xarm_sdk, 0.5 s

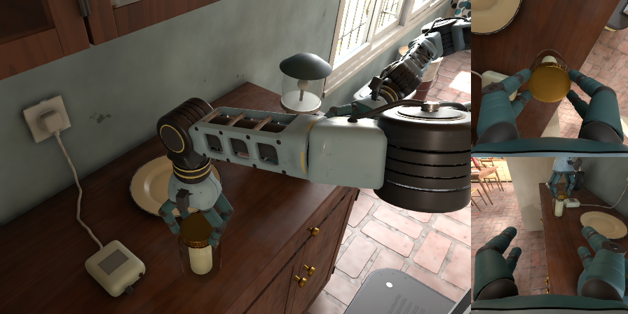R 331 208 172, 12 94 -32, 99 -12 2, 97, tips 19 -57 131, 19 56 131, -19 56 131, -19 -56 131. L 430 549 129, -1 -1 -100, -94 -34 1, 54, tips 19 35 131, 19 -35 131, -19 -36 131, -19 35 131. Camera 103 838 661, 49 -58 -65, -76 -65 1
right.set_servo_cartesian([331.0, 207.6, 171.7, 176.3, -71.4, 86.7])
right.set_gripper_position(735)
right.move_thumb(18.6, -56.6, 131.1)
right.move_index(18.6, 56.1, 131.0)
right.move_middle(-18.6, 56.1, 131.0)
right.move_ring(-18.6, -56.1, 131.0)
left.set_servo_cartesian([430.4, 549.3, 128.7, 179.5, -0.2, -70.4])
left.set_gripper_position(410)
left.move_thumb(18.6, 35.3, 131.1)
left.move_index(18.6, -34.8, 131.5)
left.move_middle(-18.6, -36.4, 130.6)
left.move_ring(-18.6, 35.3, 131.5)

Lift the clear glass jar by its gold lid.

right.set_servo_cartesian([330.9, 207.7, 171.7, 176.2, -71.4, 86.7])
right.set_gripper_position(738)
right.move_thumb(18.6, -56.7, 131.1)
left.set_servo_cartesian([429.9, 546.4, 145.8, 179.6, -0.2, -70.4])
left.set_gripper_position(255)
left.move_thumb(18.6, -9.5, 109.7)
left.move_index(18.6, 25.8, 89.1)
left.move_middle(-18.6, 25.2, 90.6)
left.move_ring(-18.6, -26.1, 90.1)
